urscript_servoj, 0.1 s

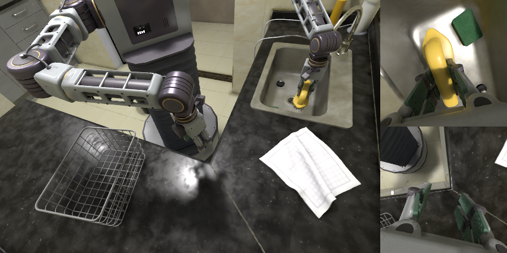R joints 90 23 -94 82 -84 82 -53, 603 -9 882, -5 12 -99, 93 36 0, 62. L joints 63 86 -85 98 85 -69 -37, 470 555 738, 1 0 -100, -76 -65 0, 24. Torso joints 265. Camera 950 -80 1408, -61 10 -78, 34 93 -14
servoj([1.5732, 0.4017, -1.6354, 1.4335, -1.4611, 1.4263, -0.9216]) # right
rq_move(114) # right
servoj([1.1071, 1.4951, -1.4789, 1.7025, 1.4835, -1.1988, -0.6453]) # left
rq_move(201) # left
set_torso([0.265])

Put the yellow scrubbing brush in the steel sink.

servoj([1.5511, 0.3728, -1.6433, 1.3888, -1.4777, 1.3897, -0.8174]) # right
servoj([1.0770, 1.4455, -1.5390, 1.6468, 1.4645, -1.1066, -0.6422]) # left
rq_move(255) # left
